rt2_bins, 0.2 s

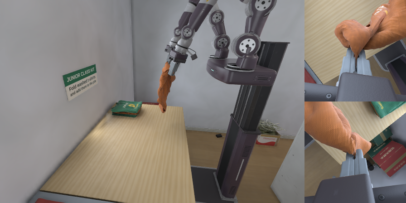R 415 -199 462, 25 0 -97, 87 -44 23, 3. L 387 115 456, 30 -7 -95, -70 -70 -17, 6. Base. Camera 400 965 647, 10 -91 -40, -99 -12 2

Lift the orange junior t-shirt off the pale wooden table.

0 132 128 129 127 126 129 253 126 130 130 129 127 128 242 128 128 128
